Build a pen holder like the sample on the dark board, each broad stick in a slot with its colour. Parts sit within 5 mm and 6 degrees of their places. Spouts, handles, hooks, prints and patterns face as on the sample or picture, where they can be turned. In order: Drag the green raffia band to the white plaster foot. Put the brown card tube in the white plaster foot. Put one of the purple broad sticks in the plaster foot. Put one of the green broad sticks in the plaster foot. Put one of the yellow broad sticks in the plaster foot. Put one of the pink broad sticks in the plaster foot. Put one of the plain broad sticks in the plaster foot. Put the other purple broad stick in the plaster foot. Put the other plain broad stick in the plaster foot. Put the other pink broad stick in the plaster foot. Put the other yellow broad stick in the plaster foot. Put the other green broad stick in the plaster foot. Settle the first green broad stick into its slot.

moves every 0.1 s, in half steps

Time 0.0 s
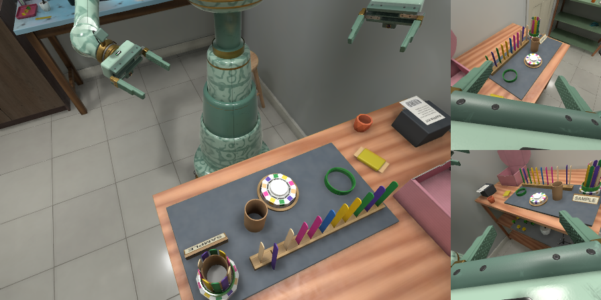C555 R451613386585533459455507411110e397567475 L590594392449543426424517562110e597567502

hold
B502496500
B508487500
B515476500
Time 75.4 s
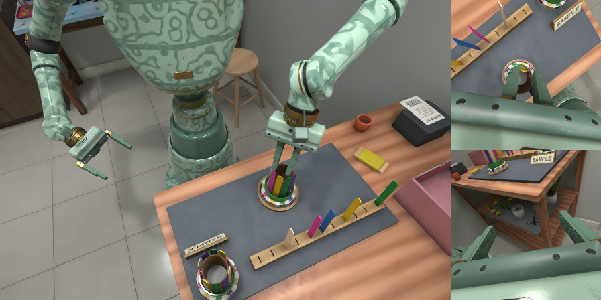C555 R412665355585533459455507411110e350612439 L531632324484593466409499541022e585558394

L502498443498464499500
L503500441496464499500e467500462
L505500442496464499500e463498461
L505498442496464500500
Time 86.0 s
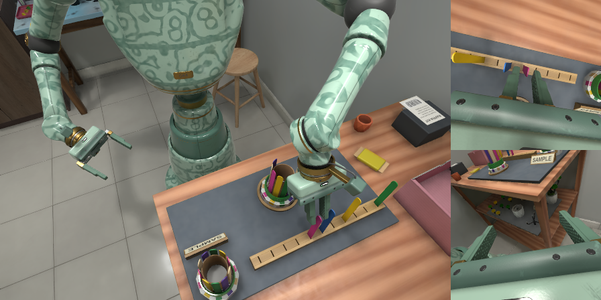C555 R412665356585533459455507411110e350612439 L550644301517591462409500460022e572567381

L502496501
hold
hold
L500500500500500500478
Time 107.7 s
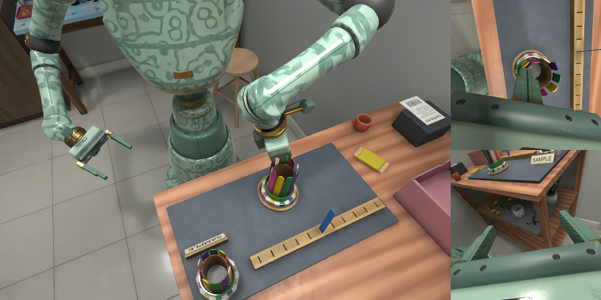C555 R412665356585533459455507411110e350612439 L535639340533594505510501401003e571566380

hold
hold
L500498500
L500486500500504500500
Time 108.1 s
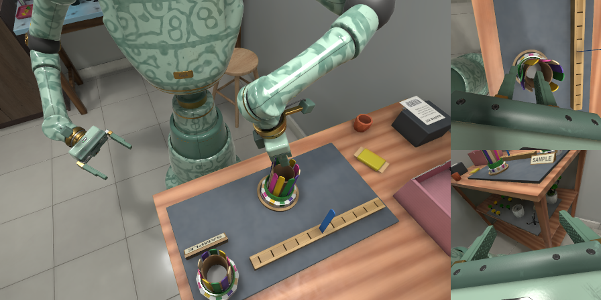C555 R412665356585533459455507411110e350612439 L535639340533594504510501400030e571566380

L501454498500516500500
L504436500499526497500
L511440504498532495500
L520458510500534496500
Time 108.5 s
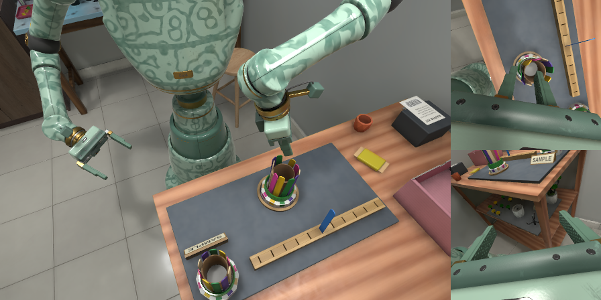C555 R412665356585533459455507411110e350612439 L537627340535594496489500401030e574558381

L530470516499534497500
L537478520499536497500
L541484522500536496500
L541486522498536495500
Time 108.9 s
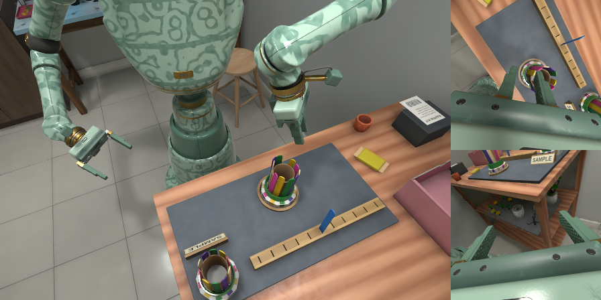C555 R412665356585533459455507411110e350612439 L545622344534593486462500408030e582553390

L539488521498534495500
L537488520500534496500
L533490519500536496500
L525490514499536497500
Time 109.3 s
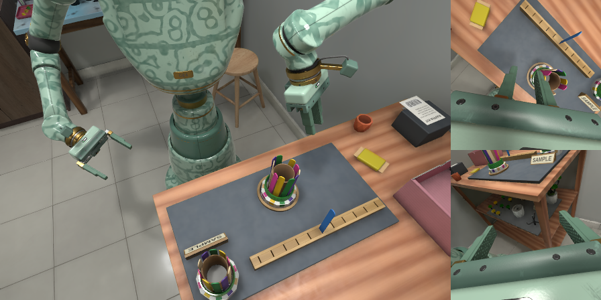C555 R412665356585533459455507411110e350612439 L553620349531592475438500422030e590552402

L520492510499536497500
L512494507500528496500
L505498504499514497500
hold
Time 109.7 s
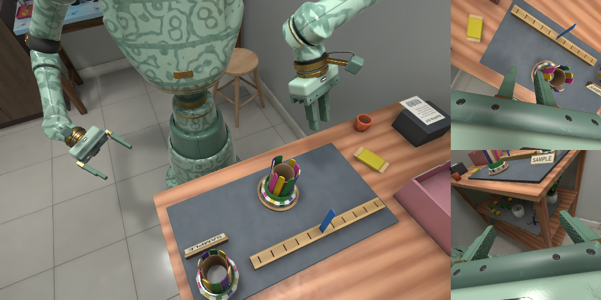C555 R412665356585533459455507411110e350612439 L555619350528591469425500433030e594552409

L500500500
hold
L497502497500496500492
L489506485500484500500
L480510473501472503500
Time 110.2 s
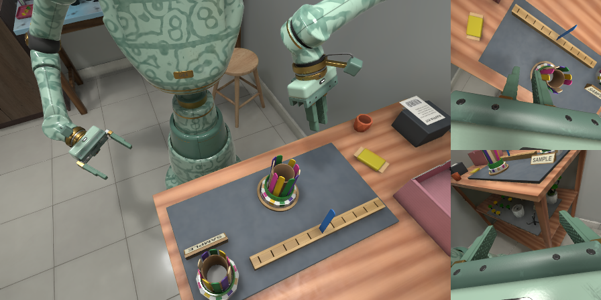C555 R412665356585533459455507411110e350612439 L554620348529591471429500429022e593552406

L478512468501468503500
L478512468501466503500
L476512467501466503500e462500443
L475512469501468503500
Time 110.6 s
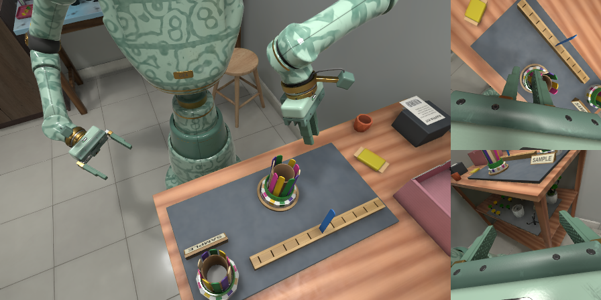C555 R412665356585533459455507411110e350612439 L549623341534592481450500413022e585553393

L475510469499468502500
L475512469499466502500
L475512469501466503500
L475512469500468504500
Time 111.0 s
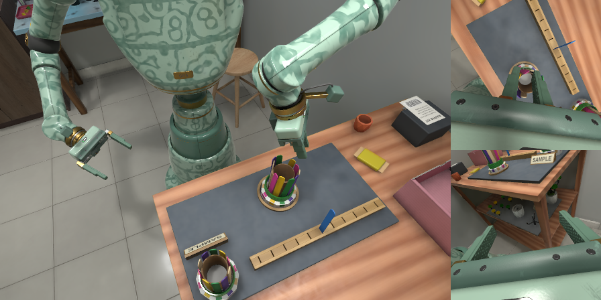C555 R412665356585533459455507411110e350612439 L543626334537592491474501403022e576555383

L475512469499468504500
L475512469499468502500
L474512471501468503500
L478514474501472503500
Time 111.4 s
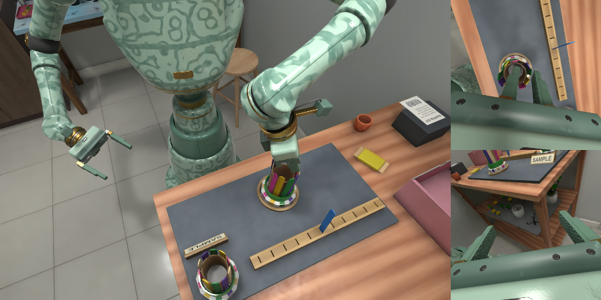C555 R412665356585533459455507411110e350612439 L538629327536593500499501400022e567559376

L487518484499478502500
L496518494500486500500
L498510499
hold
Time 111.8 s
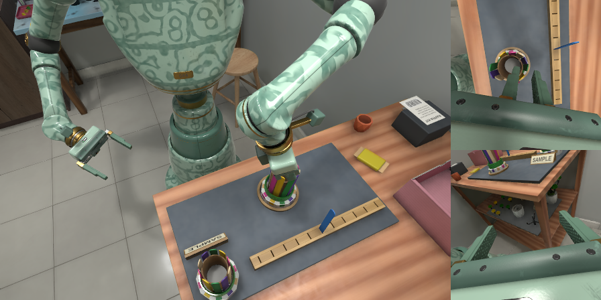C555 R412665356585533459455507411110e350612439 L536632325536593505511501401022e562562373

hold
hold
L503502499500500513500
L503506497499500525500
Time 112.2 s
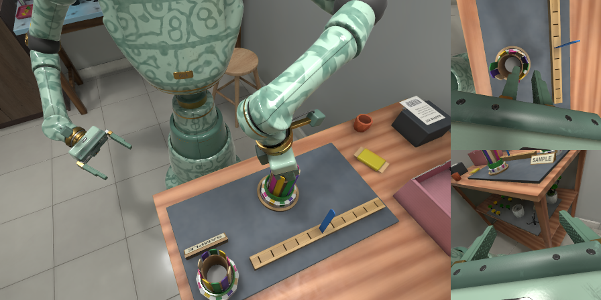C555 R412665356585533459455507411110e350612439 L536632325532595505511502401022e564562374

L505508498498500529500
L504508500499500532500
L503508499499500532500
L503508497500500530500
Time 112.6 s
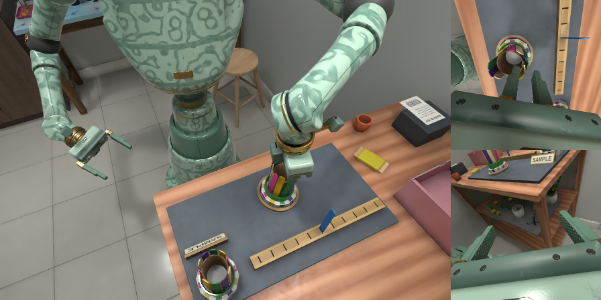C555 R412665356585533459455507411110e350612439 L537634324509600504510503401022e571567380

L503508497500500530500
L503506499498498527500
hold
L502500501499500504500
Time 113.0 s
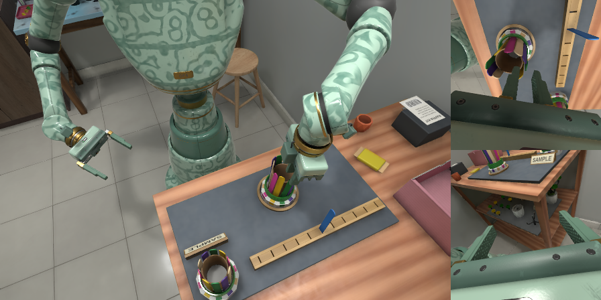C555 R412665356585533459455507411110e350612439 L538636324492600503511504401022e575571384

hold
hold
hold
L499504502
L497508501502500501500
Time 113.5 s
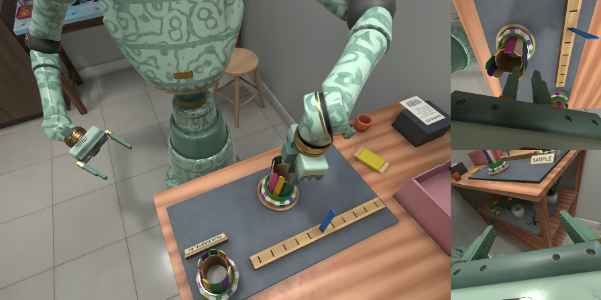C555 R412665356585533459455507411110e350612439 L537636324491600502510503401022e575571385

L498508499
L500508500
L502508501
L502508501
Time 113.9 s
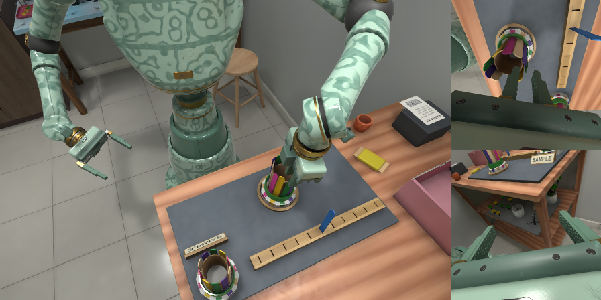C555 R412665356585533459455507411110e350612439 L537638323491600503510504401022e575572384

L499508502
L499508502
hold
hold
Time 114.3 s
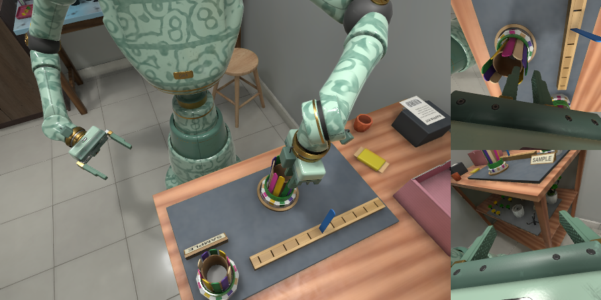C555 R412665356585533459455507411110e350612439 L537640324491600503510504401022e575573384

L500500500
hold
L500500500500500500478
hold
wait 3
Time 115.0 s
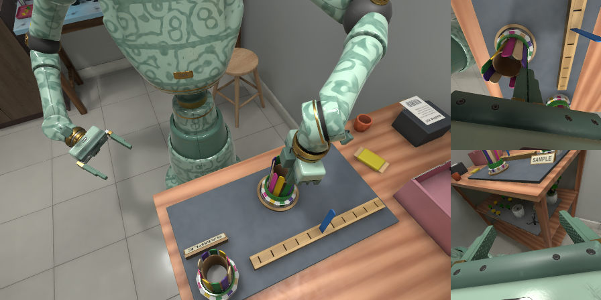C555 R412665356585533459455507411110e350612439 L537640324491600503510504401000e574573384

hold
hold
L497498501499500497500
L495498502498500495500
L494498504495500496500
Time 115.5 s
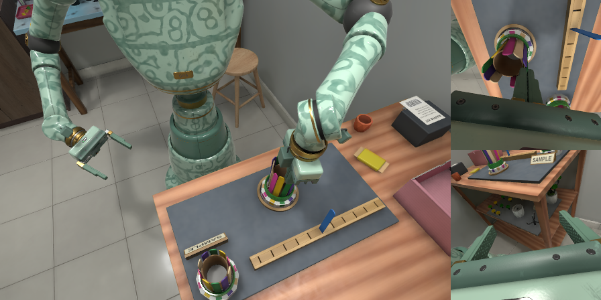C555 R412665356585533459455507411110e350612439 L537640324494600502510503401000e574573384

L497500507493500497500
hold
hold
hold
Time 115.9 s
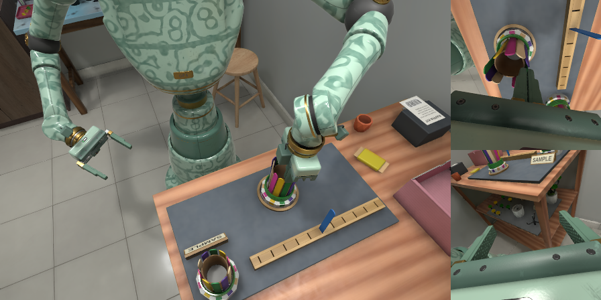C555 R412665356585533459455507411110e350612439 L536640325494600500510500401000e576573385

L499498502500500500510
L499498502
L500500500
hold
L500486500
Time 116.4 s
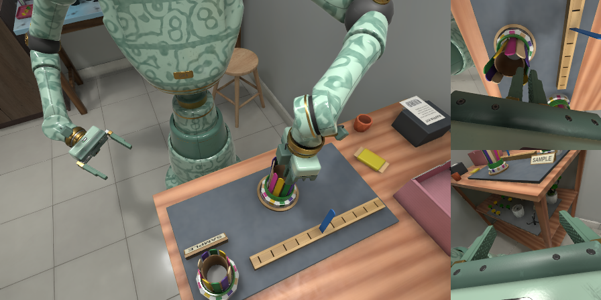C555 R412665356585533459455507411110e350612439 L536640325494600500510500401010e576573385

L499462502
L499456502501500492500
L500468500502500477500
L498478499504500467500
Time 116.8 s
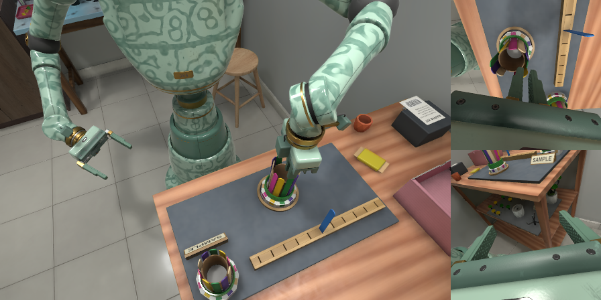C555 R412665356585533459455507411110e350612439 L536632325502600500510500401010e575568383

L496480499505500463500
L498480499505500463500
L500482500503500463500
L502488501502500471500
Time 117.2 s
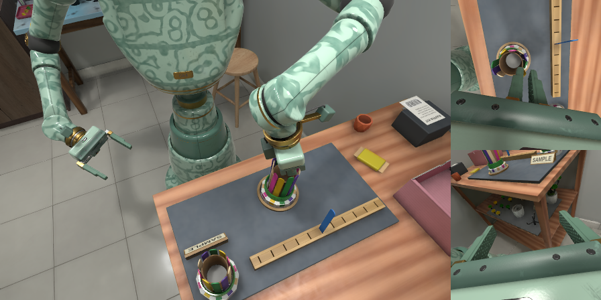C555 R412665356585533459455507411110e350612439 L536628325530595504510501401010e566561375

hold
L502498501
hold
hold
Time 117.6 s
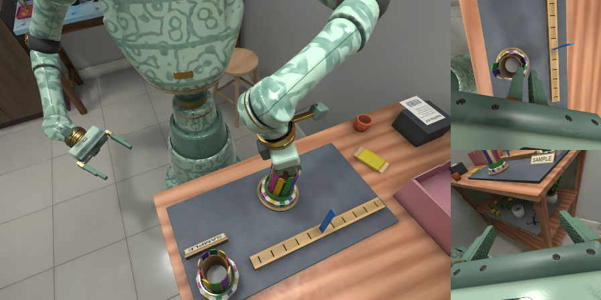C555 R412665356585533459455507411110e350612439 L536628325535594505510501401010e564560374

L501488503500514500540
L507478509499530497540
L515476523499534497540
L522478534499534497533
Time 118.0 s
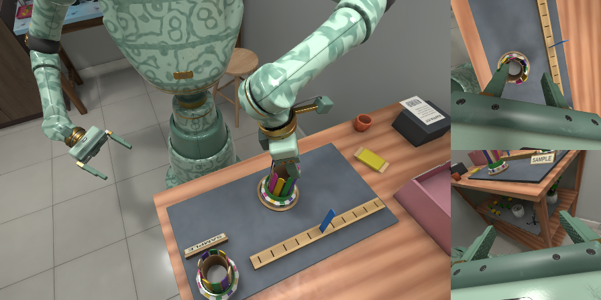C555 R412665356585533459455507411110e350612439 L538624327536593498493500400057e568556376

L526482540499534497500
L527484547499534497500
L529486549499534497500
L529488547501534496500
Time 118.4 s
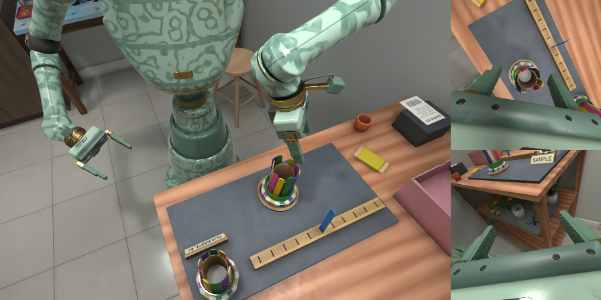C555 R412665356585533459455507411110e350612439 L544621337535592486466499406080e579553386

L529488547501534496500
L529488547499534497500
L526488544499534497500
L522490538501534498500
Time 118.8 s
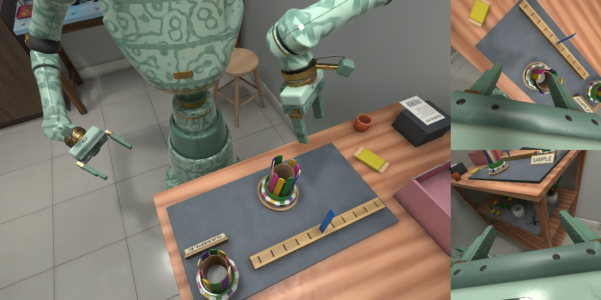C555 R412665356585533459455507411110e350612439 L550618347532592476442499418080e589551400

L517492530501534498500
L511494521499532497500
L505496510499518497500
hold
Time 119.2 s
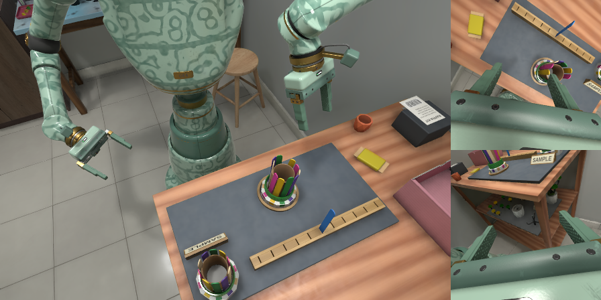C555 R412665356585533459455507411110e350612439 L552617352528591469426500433080e594551409

hold
hold
hold
hold
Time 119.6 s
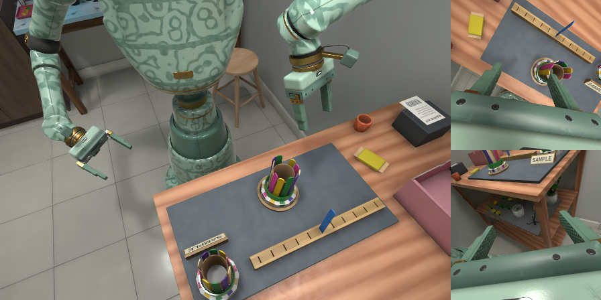C555 R412665356585533459455507411110e350612439 L552617352528591470426500433080e594551409

hold
hold
hold
hold
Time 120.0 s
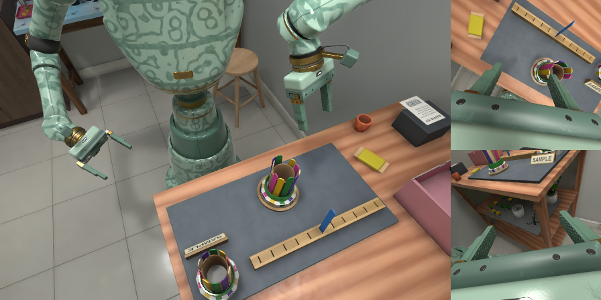C555 R412665356585533459455507411110e350612439 L552617352528591470426500433080e594551409

hold
hold
hold
hold
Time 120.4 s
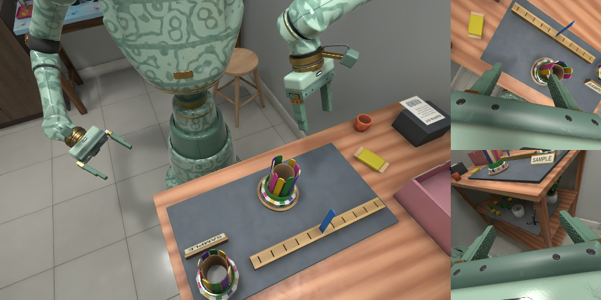C555 R412665356585533459455507411110e350612439 L552617352528591470426500433080e594551409

done
